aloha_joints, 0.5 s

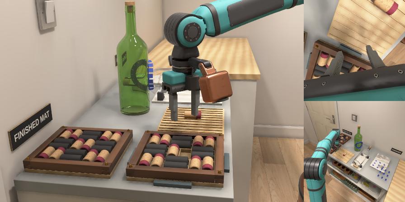R joints -45 19 86 0 75 -99, 616 547 69, 0 0 -100, -59 -81 0, 57. Camera 338 1398 405, 38 -87 -32, -92 -39 -3
[-0.777, 0.326, 1.495, 0.003, 1.316, -1.730, 0.52]

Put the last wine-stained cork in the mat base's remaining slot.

[-0.647, 0.218, 1.666, -0.001, 1.252, -1.142, 0.52]
